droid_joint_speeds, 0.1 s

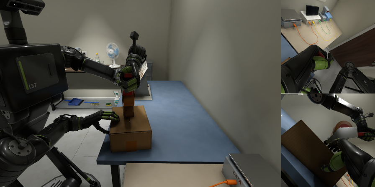R joints 57 16 -118 117 -46 -82 93, 368 94 81, 71 32 -62, 45 47 76, 68, tips 15 6 124, 21 90 125, 4 89 125, -12 88 121, -27 90 109. L joints 61 25 -38 96 92 -77 68, 459 -23 329, -53 -77 -36, -83 39 39, 0, tips 36 -63 103, 20 -36 73, 6 -34 73, -9 -30 70, -22 -28 69. Torso joints 428. Base. Camera 693 -456 498, -28 89 -37, 95 31 0

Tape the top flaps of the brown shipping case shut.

[0.00, 0.01, 0.00, 0.00, 0.00, 0.01, 0.00, 0.44, 0.000, 0.000, 0.000, 0.000, 0.000, 0.000, 0.000, 0.000, 0.000, 0.000, 0.000, 0.000, 0.000, 0.000, 0.000, 0.22, -0.38, -0.23, -0.46, -0.18, 0.00, -0.01, 1.00, 0.000, 0.000, 0.000, 0.000, 0.000, 0.000, 0.000, 0.000, 0.000, 0.000, 0.000, 0.000, 0.000, 0.000, 0.000, 0.000, 0.000, 0.000, 0.00]
